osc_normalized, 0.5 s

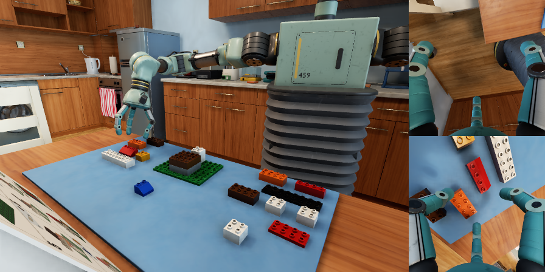R 320 -592 819, 32 -8 -94, 27 -95 17, 83, tips 0 -49 146, 43 25 146, -43 25 147. L 496 300 1010, 0 0 -100, 0 -100 0, 142, tips 0 82 147, 71 -41 147, -71 -41 147. Base. Camera 945 -98 1050, -90 -32 -31, -34 94 0

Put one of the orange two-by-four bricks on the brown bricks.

[0.006, -0.002, 0.005, -0.007, 0.000, -0.002, -0.18, 0.000, 0.000, 0.000, 0.000, 0.000, 0.000, 0.000, 0.000, 0.000, 0.000, 0.000, 0.000, 0.000, 0.000, 0.000, -1.00, 0.000, 0.000, 0.000, 0.000, 0.000, 0.000, 0.000, 0.000, 0.000, 0.000, 0.000, 0.000]
